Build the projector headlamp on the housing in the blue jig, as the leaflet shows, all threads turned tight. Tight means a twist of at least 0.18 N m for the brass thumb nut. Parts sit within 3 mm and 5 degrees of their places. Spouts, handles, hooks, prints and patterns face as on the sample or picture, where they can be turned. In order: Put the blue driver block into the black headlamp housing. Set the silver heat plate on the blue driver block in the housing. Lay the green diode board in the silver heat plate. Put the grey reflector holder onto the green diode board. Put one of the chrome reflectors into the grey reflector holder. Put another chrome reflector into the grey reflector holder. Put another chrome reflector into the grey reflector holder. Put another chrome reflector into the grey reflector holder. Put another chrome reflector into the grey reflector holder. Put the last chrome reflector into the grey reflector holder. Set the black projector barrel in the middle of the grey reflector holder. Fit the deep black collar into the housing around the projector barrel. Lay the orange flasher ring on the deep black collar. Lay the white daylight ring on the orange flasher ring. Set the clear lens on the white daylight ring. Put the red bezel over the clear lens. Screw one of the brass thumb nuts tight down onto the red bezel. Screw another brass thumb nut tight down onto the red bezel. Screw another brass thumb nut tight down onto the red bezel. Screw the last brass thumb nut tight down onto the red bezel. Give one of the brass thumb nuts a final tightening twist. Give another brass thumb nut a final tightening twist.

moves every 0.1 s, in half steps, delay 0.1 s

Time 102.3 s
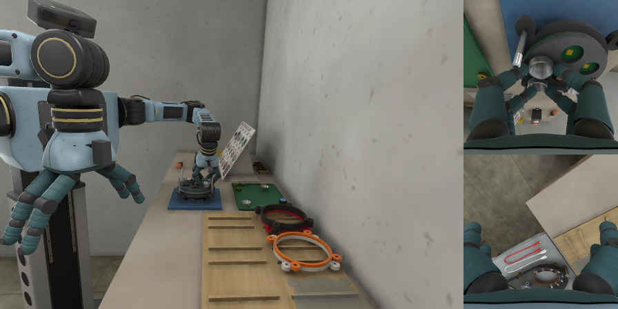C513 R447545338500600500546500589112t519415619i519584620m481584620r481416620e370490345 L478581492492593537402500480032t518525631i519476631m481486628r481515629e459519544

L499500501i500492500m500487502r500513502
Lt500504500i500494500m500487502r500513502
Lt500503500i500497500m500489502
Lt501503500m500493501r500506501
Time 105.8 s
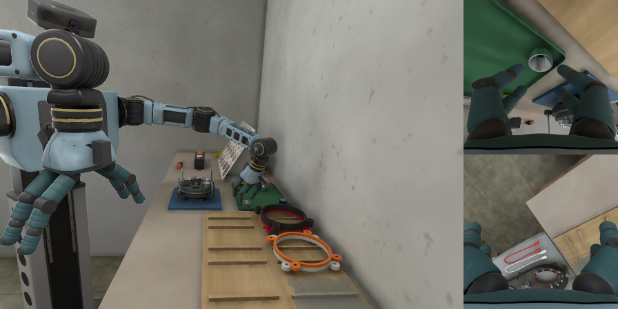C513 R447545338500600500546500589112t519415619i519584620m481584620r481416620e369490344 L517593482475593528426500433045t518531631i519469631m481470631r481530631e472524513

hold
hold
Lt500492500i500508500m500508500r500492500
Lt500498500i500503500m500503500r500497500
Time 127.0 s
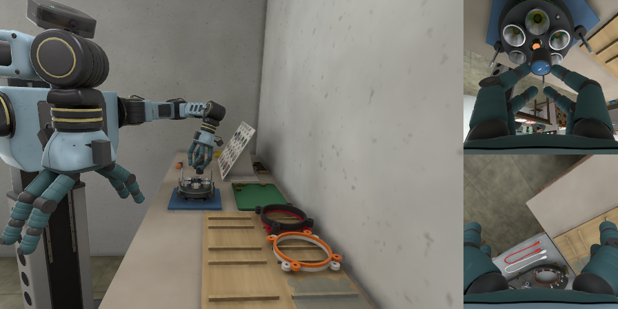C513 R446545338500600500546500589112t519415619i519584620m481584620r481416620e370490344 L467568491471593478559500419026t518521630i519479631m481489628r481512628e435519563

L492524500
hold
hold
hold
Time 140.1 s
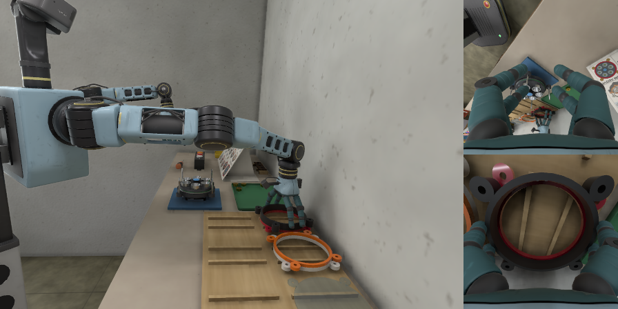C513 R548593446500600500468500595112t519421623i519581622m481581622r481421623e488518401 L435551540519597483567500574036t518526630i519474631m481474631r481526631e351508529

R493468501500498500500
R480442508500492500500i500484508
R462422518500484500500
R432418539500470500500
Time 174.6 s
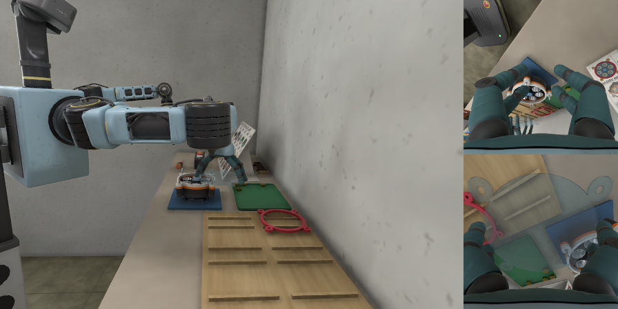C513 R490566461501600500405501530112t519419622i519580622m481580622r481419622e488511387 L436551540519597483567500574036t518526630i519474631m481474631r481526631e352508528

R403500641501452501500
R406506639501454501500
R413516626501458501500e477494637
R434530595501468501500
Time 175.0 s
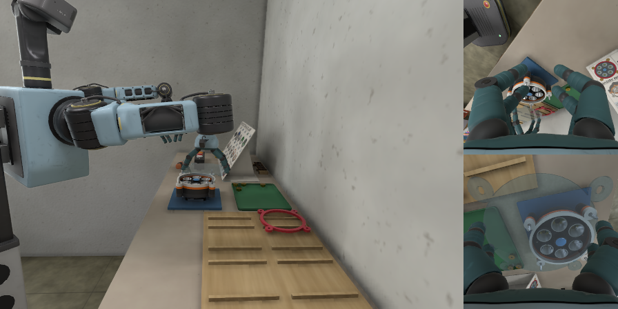C513 R478566481501600499400501508112t519419622i519580622m481580622r481419622e487509405 L436551540519597483567500574036t518526630i519474631m481474631r481526631e352508528

R455542560501478501500
R474536531
hold
hold
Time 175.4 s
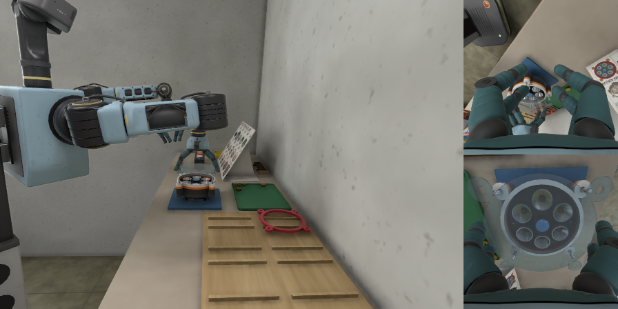C513 R469572493500600499400500493112t519419622i519580622m481580622r481419622e484510418 L435551540519597483567500574036t518526630i519474631m481474631r481526631e351508528

hold
Ri500490505m500488506r500514507
hold
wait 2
R500500497
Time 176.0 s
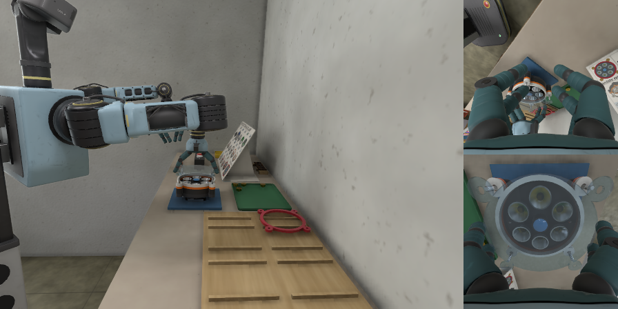C513 R469573494500600500400500492112t519419622i519580622m481580622r481420622e484510419 L435551540519597483567500574036t518526630i519474631m481474631r481526631e351508528

hold
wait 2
R500500494503500500500t500506503i500491504m500489505r500512506
R500500494506498500500t500504502i500494503m500492504r500510505
R500500494t500503501i500496502m500494503r500508504
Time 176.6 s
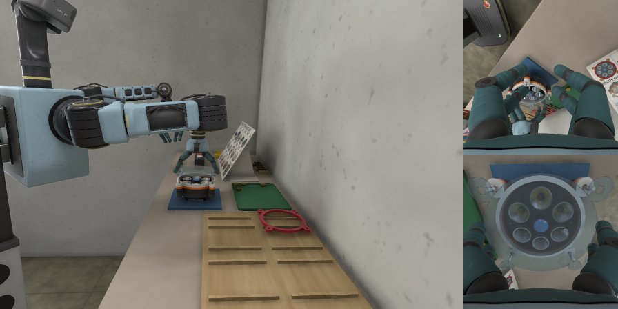C513 R469573494500600500400500492112t519419622i519581622m481580622r481420622e484510419 L435551540519597483567500574036t518526630i519474631m481474631r481526631e351508528

R500500494t500502501i500497502m500495503r500506503
R500506497t500501501m500495503r500505503
R499512499i500497502m500496503r500504503
R497518500i500497502r500504502
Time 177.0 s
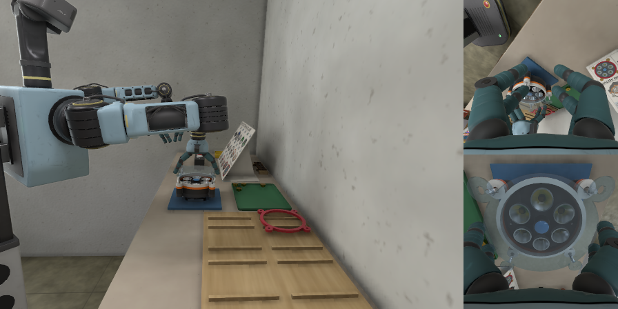C513 R470574493500600502400500491112t519419621i519582621m481581622r481419622e485511417 L435551540519597483567500574036t518526630i519474631m481474631r481526631e351508528

R496520499i500498501m500496502
R497520497t499501501r500504502
R497522497m500496502
R499528499
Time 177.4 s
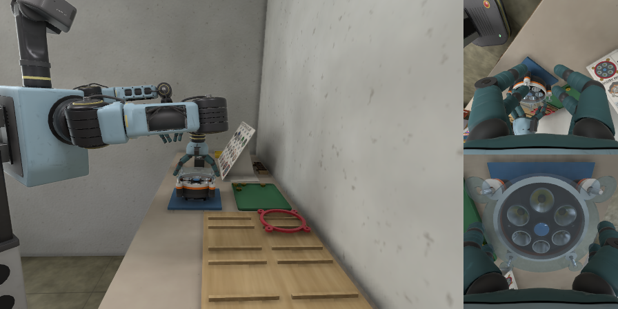C513 R469576493500600502400500491112t518418621i519583621m481582621r481418621e485512417 L435550540519597483567500574036t518526630i519474631m481474631r481526631e351508528

R499532499i500498502
R500530497t501503502i500496503m500496503r500505503
R501522499t501503502i500495503m500495503r500505503
Rt501503501i500496502m500495502r500504502
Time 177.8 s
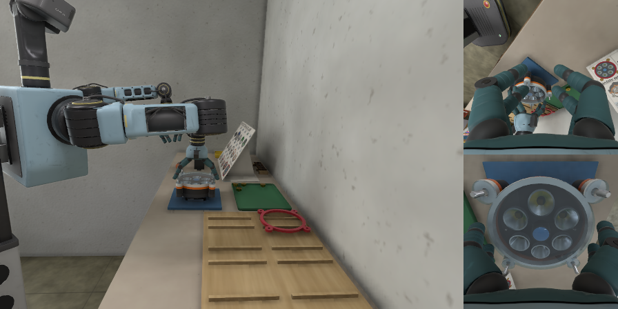C513 R470580493500600502400500491112t518419622i519581622m481581622r481420622e485513418 L435551540519597483567500574036t518526630i519474631m481474631r481526631e352508528

Rm500495503
hold
Rt500501501
Ri500497502m500496502r500503502
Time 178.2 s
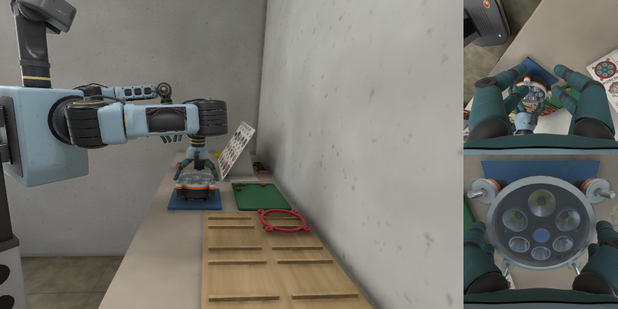C513 R470580493499600502400500491112t519420622i519581622m481581622r481420622e485513417 L435551540519597483567500574036t518526630i519474631m481474631r481526631e352508528

R499502499t500500501i500499501m500499501r500501501
Rt500499499i500501499m500501499r500499499
Rt500497498i500503498m500504498r500496498
Rt500494497i500506497m500506497r500494497
Rt500492495i500508495m500508495r500492495
Ri500506496m500505496
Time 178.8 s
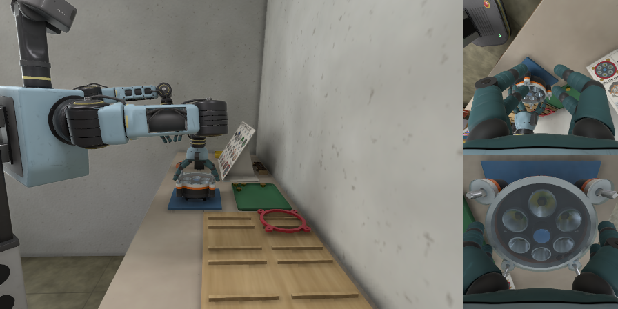C513 R470581493500600502400500491112t519416620i519584620m481585620r481416620e485513418 L435551540519597483567500574036t518526630i519474631m481474631r481526631e352508528

Ri500503498m500503498
R499494499r500498499
R499476499
R500454497t500507504i500493504m500493504r500507504
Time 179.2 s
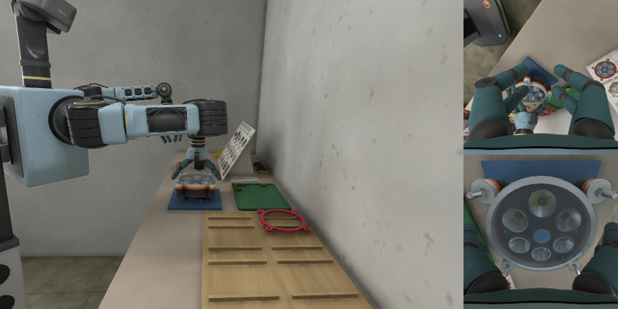C513 R470581493500600502400500491112t519410617i519589617m481589617r481411617e485513418 L435551540519597483567500574036t518526630i519474631m481474631r481526631e351508528

R509432492t500513508i500487508m500488508r500512508
R523422483t500513508m500488507r500512507
R546434470t500512508i500488508m500489507r500511507
R567458457t500512508i500487508m500490506r500510506
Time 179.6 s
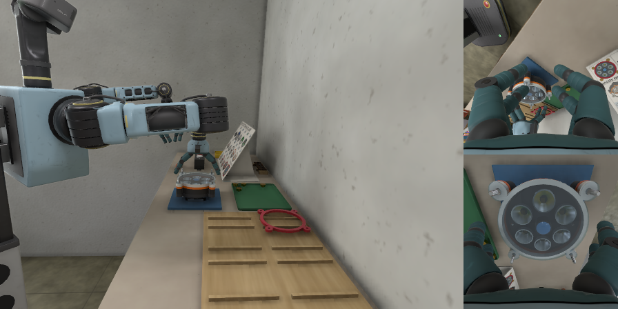C513 R471572492500600502400500491112t519421623i519580622m481581622r481420623e485510416 L435551540519597483567500574036t518526630i519474631m481474631r481526631e351508528

R581478449t500512506i500487507m500487507r500513507
R587490443t500513503i500487504m500488505r500513505
R590496441t500513501i500488502m500488503r500512503e508502448
R590498441497500500500t500512500i500487501m500491502r500511501e505500453
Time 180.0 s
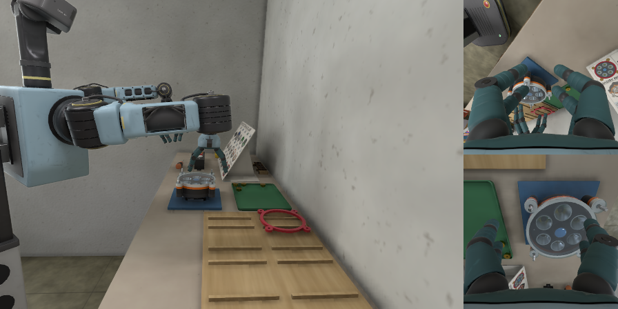C513 R483567485499600503400500491112t519436631i519566630m481568629r481432630e487510407 L435551540519597483567500574036t518526630i519474631m481474631r481526631e351508528

R591498442t500505500i500488500m500486501r500513500
R591498442499502499500t500505500i500495500m500494500r500505500
R591502442i500496500m500495500r500505500
R589506442t500501500i500499500r500501500
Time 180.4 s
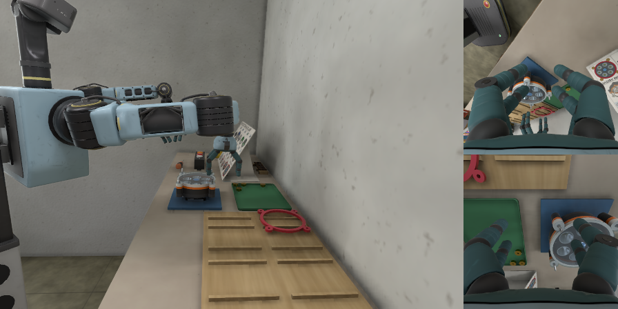C513 R500567475499600502400499491089t519447631i519553631m481555631r481446631e488510397 L435551540519597483567500574036t518526630i519474631m481474631r481526631e352508528

R589514442499500499500t500503501i500493501m500494501r500508501
R587522443t500501500i500499500m500496500r500502500
R586530445497500497500t500504500i500494501m500494501r500506501
R584536446t500499500i500501500m500501500r500499500
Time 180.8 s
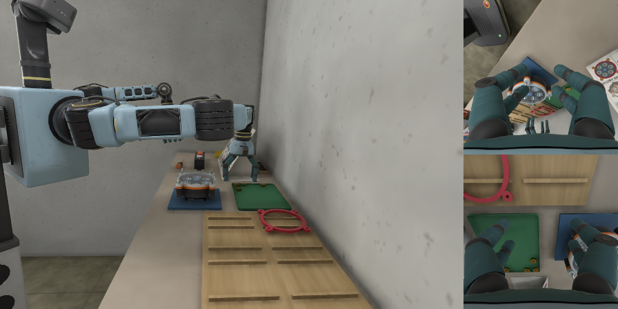C513 R514569466499600502400499492083t519450632i519549632m481551631r481450631e488513393 L436551540519597483567500574036t518526630i519474631m481474631r481526631e352508528

R583542447t500499500i500502500m500501500
R580544447i500503499
R580546447
R580544447
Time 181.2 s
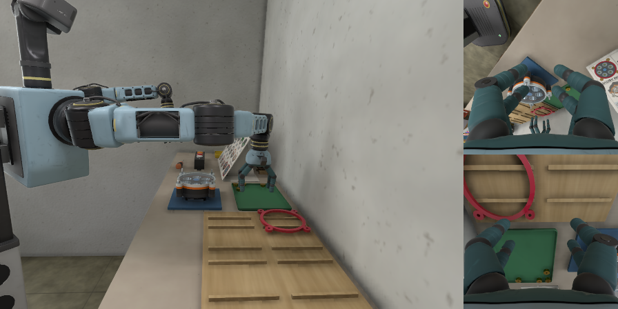C513 R528576458499600501400499492085t519449632i519551631m481551632r481450632e489515392 L436551540519597483567500574036t518526630i519474631m481474631r481526631e351508528

R580546447
R579544449
R570538454
R559532463
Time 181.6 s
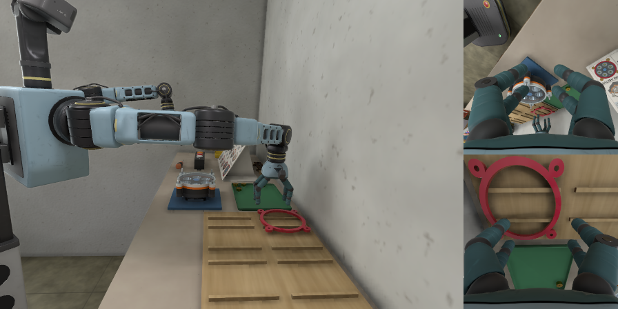C513 R540583451499600501400499492086t519449632i519551631m481551632r481449631e489518394 L436551540519597483567500574036t518526630i519474631m481474631r481526631e351508528

R537520475
hold
R503502494497502497500
R499498499t500502499i500498500m500498499r500502499
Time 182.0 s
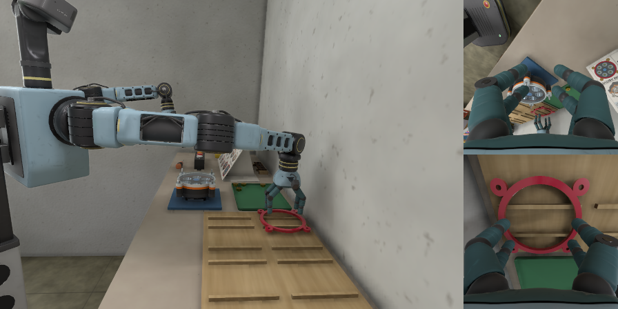C513 R548587446500600501400500492086t519449632i519551631m481551632r481449631e489520398 L436551540519597483567500574036t518526630i519474631m481474631r481526631e351508528

Rt500502500i500494501m500496500r500505500
R497498500500500500500i500498500m500498500r500501500
hold
hold
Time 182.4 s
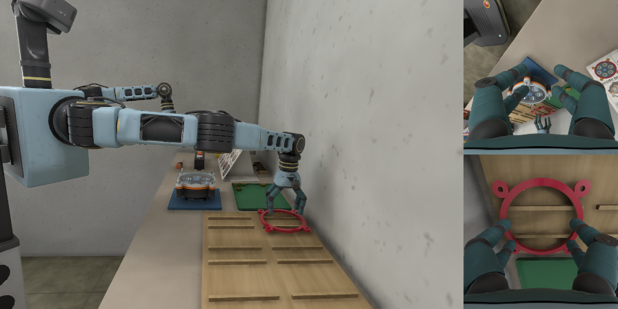C513 R548587446500600500400500492081t519451631i519548631m481549631r481452631e489520398 L436551540519597483567500574036t518526630i519474631m481474631r481526631e351508528

hold
hold
hold
R494496500
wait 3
R496510501
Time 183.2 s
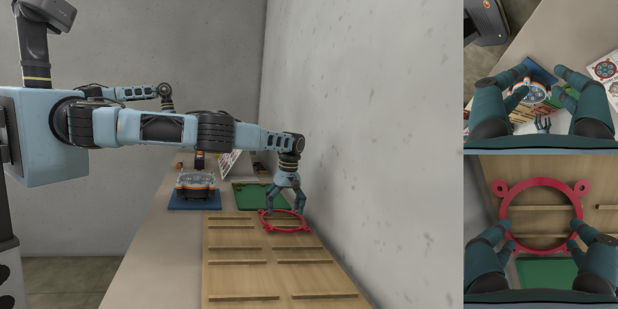C513 R548587446500600500400500492081t519451631i519549631m481549631r481451631e489520398 L436551540519597483567500574036t518526630i519474631m481474631r481526631e351508528

R496524501
R494534500
R496536499
R496532499
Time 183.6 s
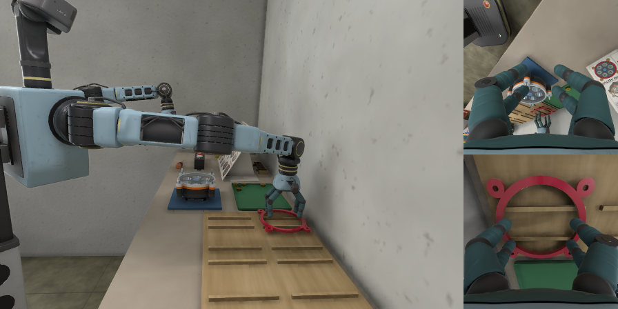C513 R548591447500600500400500492081t519451631i519549631m481549631r481451631e489521399 L436551540519597483567500574036t518526630i519474631m481474631r481526631e351508528

R496528499t500493500i500507500m500507500r500493500
R496518499t500490500i500510500m500509500r500491500
R496510499
hold
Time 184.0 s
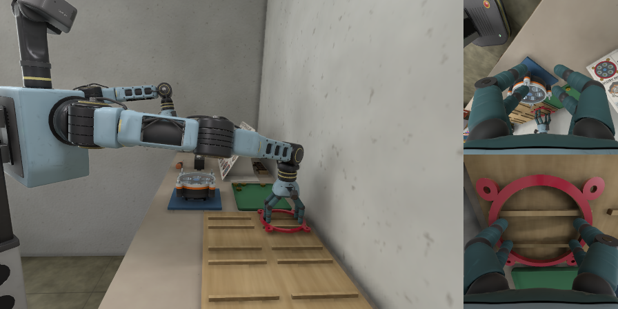C513 R547595447500600500400500492092t519445632i519554632m481554632r481445632e488523400 L436551540519597483567500574036t518526630i519474631m481474631r481526631e351508528

R497500500i500505499m500506499r500496499
R497486500t500495499i500507499r500495499
R496466501t500494498i500508499m500508498e500480497
R486436505m500509498r500494499
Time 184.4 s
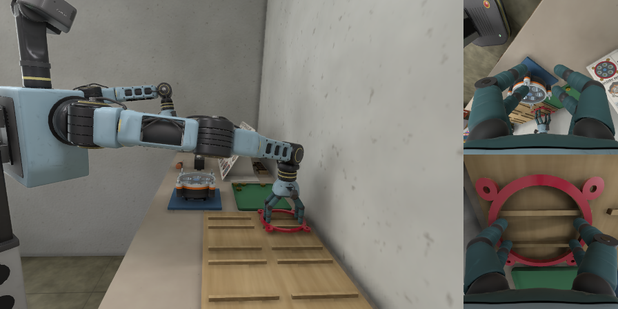C513 R548594447500600500400500492093t519445632i519554632m481554632r481445632e488523400 L436551540519597483567500574036t518526630i519474631m481474631r481526631e352508528

R472414514t500493498i500509498r500493499
R440410533t500492497i500510497m500510497r500492498
R410418551i500511497m500511497
R387428565t500491497i500512496m500512496r500491497
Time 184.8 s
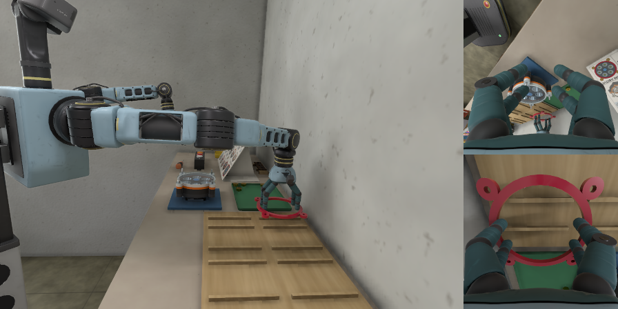C513 R541581451501600500400501492093t518445631i519554633m481554632r481445632e489516394 L435551540519597483567500574036t518526630i519474631m481474631r481526631e351508528

R376434573t500490497i500513496m500513496r500490496
R372438574
R369442577t501489497i500514495m500514495r500489496
R366452577i500515495m500515495r500488496
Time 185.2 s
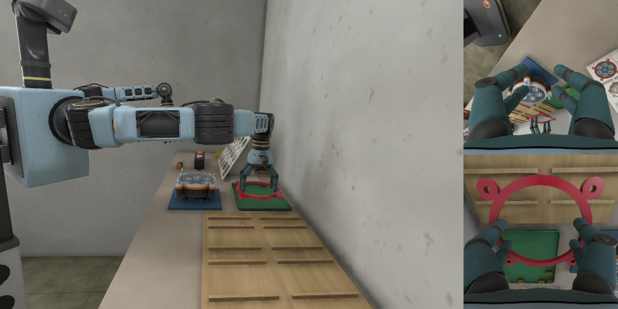C513 R521571463501600500400501492093t518445631i519554632m481554632r481445631e488513393 L436551540519597483567500574036t518526630i519474631m481474631r481526631e352508528

R363464580t501488497i500516495m500516495e498478538
R362480581t501487497i500517495m500517495r500487497
R360492583i500518494m500518495r500487496
R360500583t501486496i500519494r500486496
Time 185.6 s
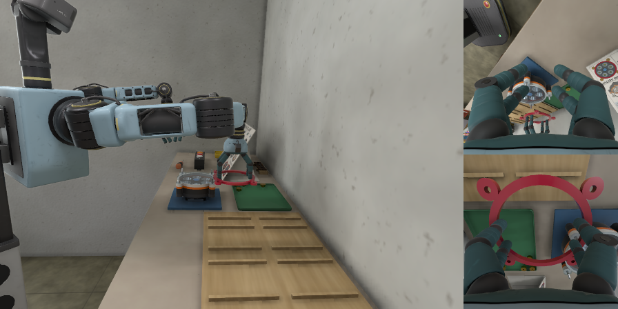C513 R503567474501600500400501492093t518445632i519554632m481554632r481445632e488511397 L436551540519597483567500574036t518526630i519474631m481474631r481526631e352508528

R360506583m500519494r500485496
R364508579t501485495i500520493m500520493r500485495
R373508573i500521493m500521493r500484495
R394506561t502484494i500522492m500522492
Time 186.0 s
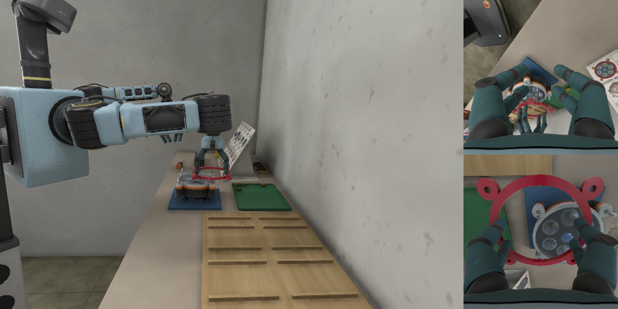C513 R479568488501600499400501492093t518445632i519554632m481554632r481445632e486509412 L435551540519597483567500574036t518526630i519474631m481474631r481526631e352508528

R419504545t502483494r500483495e484494555
R450502526i500523491m500523491r500482494
R473500512t502482494i500524491m500524491
Ri500525490r500481493
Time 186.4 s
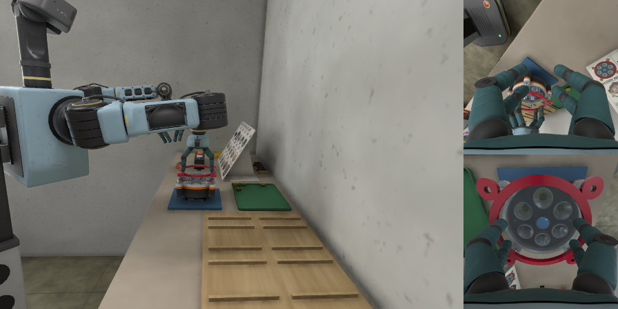C513 R469569494500600500400500492094t518445632i519554632m481554632r481445632e484508419 L435551540519597483567500574036t518526630i519474631m481474631r481526631e351508528

Rt502481493m500525490
Ri500526490m500526490r500480493
Rt502480492i500527489m500527489r500479492
Rt502479492i500528489
Ri500528488m500528488r500478492
R500498497t502478492i500529488m500529488
R500500497i500530487m500530487r500477491
Rt503477492
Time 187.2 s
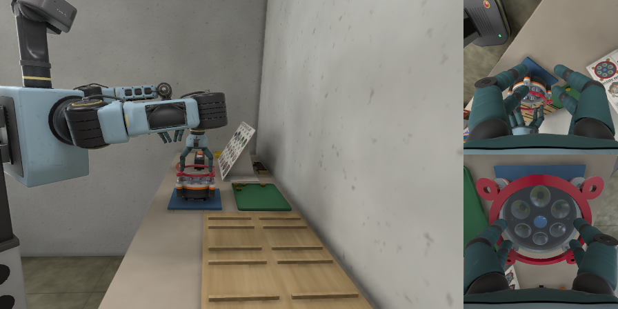C513 R469569494500600500400500492094t518444632i519554632m481554632r481445632e484508419 L435551540519597483567500574036t518526630i519474631m481474631r481526631e351508528

Rt503477491i500531486m500531486r500476490
Rt503476491i500532486m500532486
R499498499t503476490i500533485m500532485r500475490
Rt503475490m500533485
Rt503475489i500534484m500534484r500474489
Rt503474489i500535484m500535484
R497500497503500500500i500535483m500535483r500473488
R497504497t503473489i500536483m500536483
R497512497t503472488i500537482m500537482r500472488
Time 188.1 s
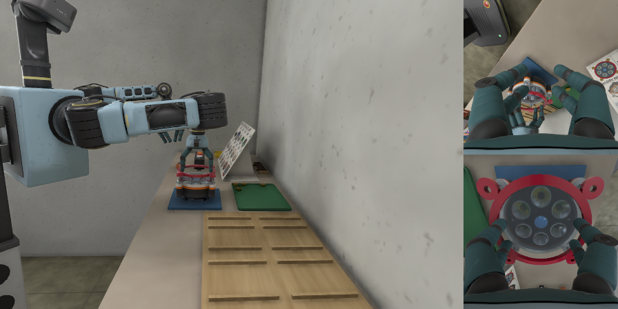C513 R469569494500600500400500492094t519444632i519555632m481555632r481444631e484509418 L435551540519597483567500574036t518526630i519474631m481474631r481526631e351508528

R497518497r500471488
R499522499501498499500t503471487i500538481m500538481
R499522499r500470488
R499522499i500539480m500539480r500470487
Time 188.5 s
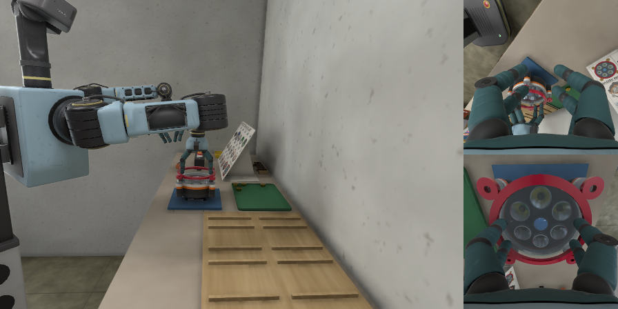C513 R469572494500600501400500492094t519444632i519555632m481554632r481444631e485510418 L435551540519597483567500574036t518526630i519474631m481474631r481526631e351508528

R499518499t503470486m500540479r500469486
R497512497i500540479
Rt502469485m500541478r500468485
hold
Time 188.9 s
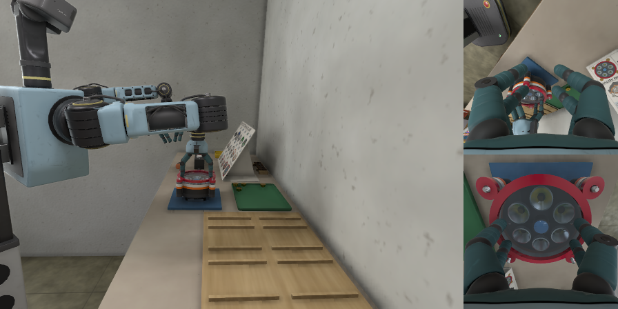C513 R469575494500600502400500491095t519444631i519555632m481555632r481444632e485511418 L435551540519597483567500574036t518526630i519474631m481474631r481526631e351508528

Rt502469486i500540479r500467485
Rt502468485i500541478m500542477r500467484
hold
Rr500466484
Rt500496498i500509496m500509496r500493497
Rt500502500i500501499m500501499r500500499
Rt500504500i500498499m500498499r500502499
Rt500506500i500495500m500495500r500504500
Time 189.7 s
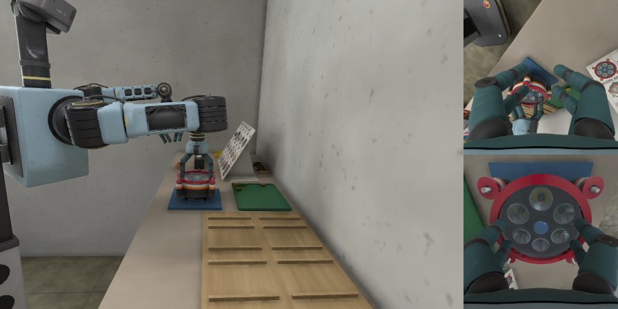C513 R469575493501600502400501491093t519445631i519555631m481555631r481445631e485511418 L435551540519597483567500574036t518526630i519474631m481474631r481526631e352508528

Rr500505500
Rt500505501i500492501m500493501r500508501
Rt500501500i500498500m500498500r500502500
R499498499
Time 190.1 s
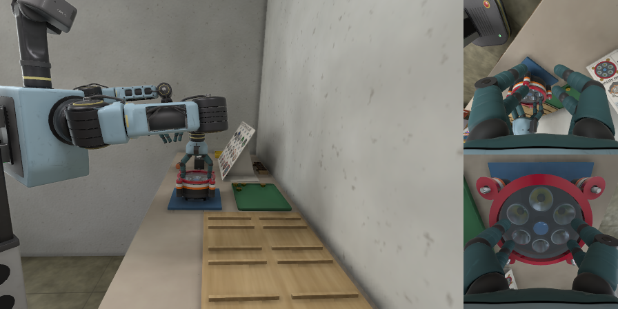C513 R469575493501600502400501491082t519451631i519549631m481549631r481451631e485511418 L435551540519597483567500574036t518526630i519474631m481474631r481526631e351508528

R499492499t500497500i500503500m500503500r500497500
R499480499i500503500m500503500
R499462499t500498500r500498500
R499446499
R499440499
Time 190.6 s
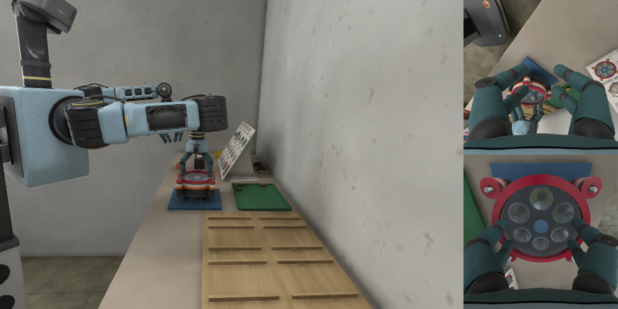C513 R469573493501600502400501491087t519448631i519551631m481551631r481448631e485510418 L435551540519597483567500574036t518526630i519474631m481474631r481526631e351508528

R499446499
R497460500
R497476500
hold
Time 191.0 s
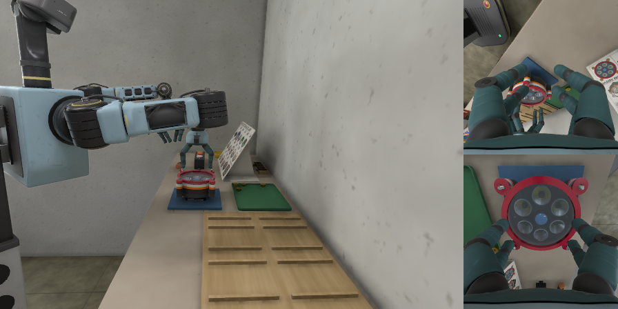C513 R469564494501600502400501491087t519448631i519552631m481552631r481448631e484507417 L435551540519597483567500574036t518526630i519474631m481474631r481526631e351508528

hold
hold
hold
B500501499
B500503494
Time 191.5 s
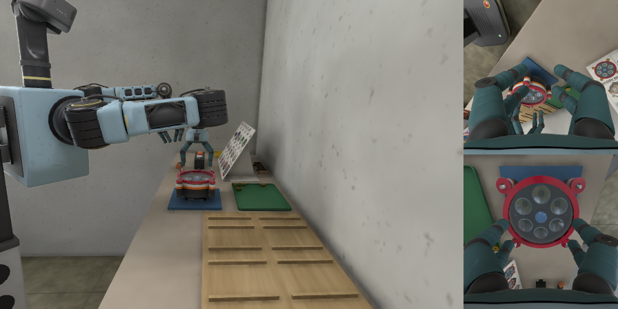C513 R469563494501600502400501491087t519448631i519552631m481552631r481448631e484507417 L435551540519597483567500574036t518526630i519474631m481474631r481526631e351508529

B500506488
B501510481
B501513474
R497498500 B501516468
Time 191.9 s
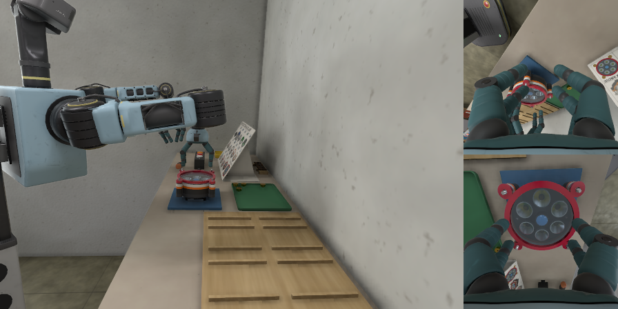C513 R470563491501600502400501496087t519448631i519552631m481552631r481448631e481507413 L438551539518597482570500571036t518526630i519474631m481474631r481526631e355508531

B501519462
B502522456
B502525450
B503528445
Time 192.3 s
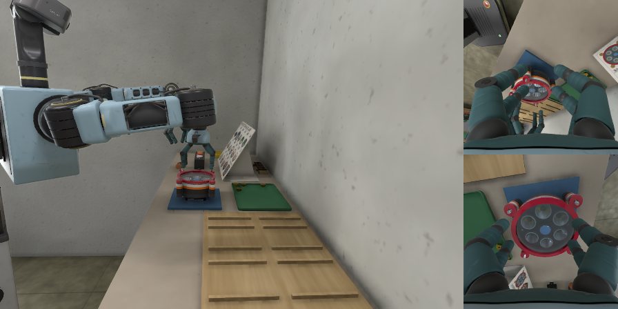C513 R472563483501600502400501508087t519448631i519552631m481552631r481448631e473507404 L446551534516597480578500563036t518526630i519474631m481474631r481526631e363508538

B503530441
B503532436
B503534431
B504537427
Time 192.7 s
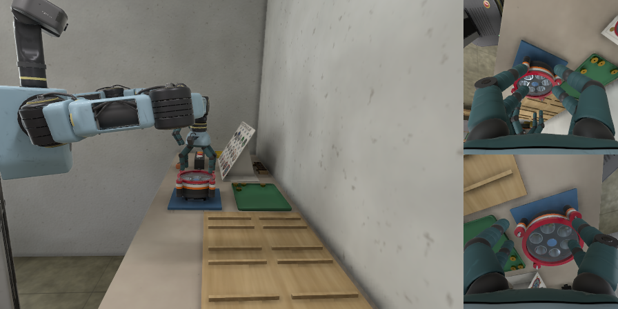C513 R472563471501600501403501526087t519448631i519552631m481552631r481448631e458507393 L457551526512597477588500547036t518526630i519474631m481474631r481526631e376508545

B504538425
B505539422
B505541419
B505542417
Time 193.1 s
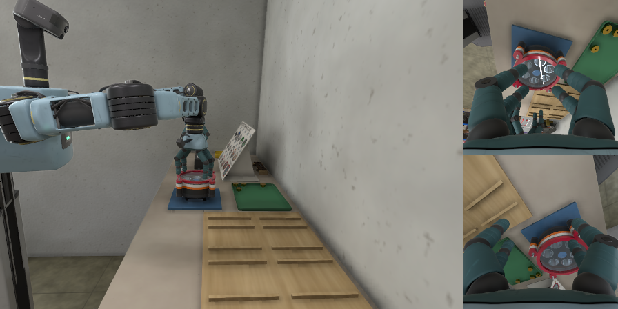C513 R471563458501600501410501545087t519448631i519552631m481552631r481448631e444507385 L466551516508597475596500529036t518526630i519474631m481474631r481526631e388508549

B505542416
B505542415
B505543414
B505543415
